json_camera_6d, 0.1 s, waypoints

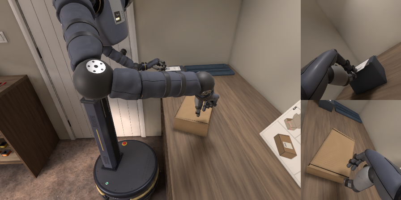R 211 45 697, 4 80 60, 55 -52 65, 28, tips 15 25 124, 24 69 126, 6 68 125, -10 40 66, -21 39 59. L 108 -242 1261, 84 37 39, -52 76 40, 0, tips 15 -38 125, 24 -50 126, 6 -52 124, -10 -40 64, -21 -39 58. Base. Camera 1439, -5 -83 -55
{"right": {"position": [0.211, 0.045, 0.697], "rotation": [-0.832, -0.310, 0.461, 0.554, -0.521, 0.649], "gripper": 0.028, "thumb": [0.015, 0.025, 0.124], "index": [0.024, 0.069, 0.126], "middle": [0.006, 0.068, 0.125], "ring": [-0.010, 0.040, 0.066], "little": [-0.021, 0.039, 0.059]}, "left": {"position": [0.108, -0.242, 1.261], "rotation": [0.148, 0.537, -0.830, -0.519, 0.757, 0.398], "gripper": 0.000, "thumb": [0.015, -0.038, 0.125], "index": [0.024, -0.050, 0.126], "middle": [0.006, -0.052, 0.124], "ring": [-0.010, -0.040, 0.064], "little": [-0.021, -0.039, 0.058]}, "base": [0.000, 0.000, 0.000]}

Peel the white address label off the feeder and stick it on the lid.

{"right": {"position": [0.210, 0.045, 0.697], "rotation": [-0.831, -0.311, 0.461, 0.555, -0.520, 0.650], "gripper": 0.027, "thumb": [0.015, 0.025, 0.124], "index": [0.024, 0.068, 0.126], "middle": [0.006, 0.068, 0.125], "ring": [-0.010, 0.040, 0.065], "little": [-0.021, 0.039, 0.059]}, "left": {"position": [0.108, -0.245, 1.259], "rotation": [0.147, 0.538, -0.830, -0.521, 0.756, 0.398], "gripper": 0.000, "thumb": [0.015, -0.047, 0.122], "index": [0.023, -0.047, 0.124], "middle": [0.006, -0.051, 0.124], "ring": [-0.010, -0.040, 0.063], "little": [-0.021, -0.039, 0.056]}, "base": [0.000, 0.000, 0.001]}
